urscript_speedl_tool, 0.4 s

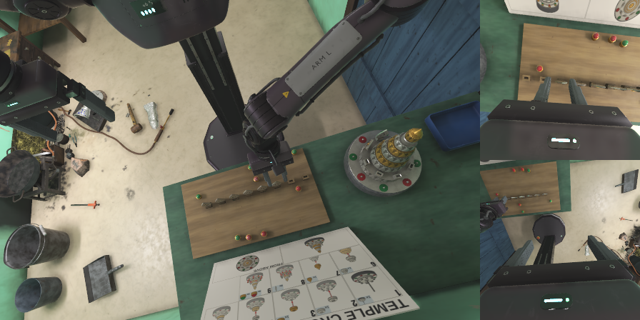R -360 322 196, 0 100 0, -97 0 -24, 110. L -23 690 167, 12 91 -39, -96 1 -27, 36. Base. Camera 778, -18 93 32, 98 19 0

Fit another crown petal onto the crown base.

speedl(in_tool([-0.001, -0.002, -0.001, 0.00, 0.00, 0.00]), a=5) # right
rq_move(0) # right
speedl(in_tool([-0.014, 0.009, 0.037, -0.03, 0.00, 0.03]), a=5) # left
rq_move(171) # left
set_base([0.000, 0.000, 0.000])
